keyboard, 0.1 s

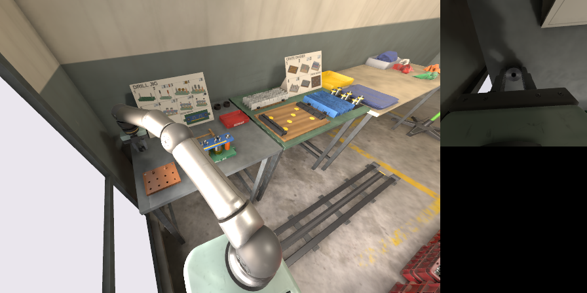R -426 581 549, 0 100 0, 89 0 46, 33. Base. Head -22 46. Camera 599, 0 72 69, 100 0 0

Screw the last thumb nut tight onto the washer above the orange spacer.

> d9 r10 s5 x13
